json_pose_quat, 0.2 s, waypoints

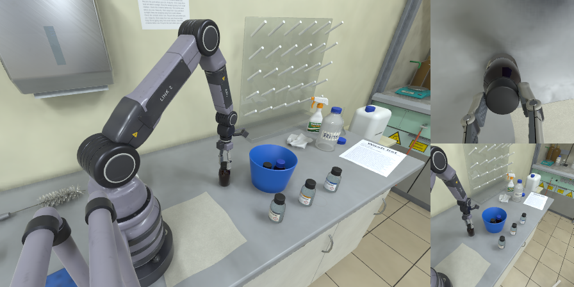R 383 143 106, 0 0 -100, 19 -98 0, 34. Camera 24 -421 591, 42 75 -51, 87 -49 0
{"arm": {"position": [0.383, 0.143, 0.106], "rotation": [0.001, 0.995, 0.097, -0.002], "gripper": 0.034}}

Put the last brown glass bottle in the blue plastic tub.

{"arm": {"position": [0.383, 0.143, 0.119], "rotation": [0.001, 0.995, 0.099, -0.002], "gripper": 0.000}}
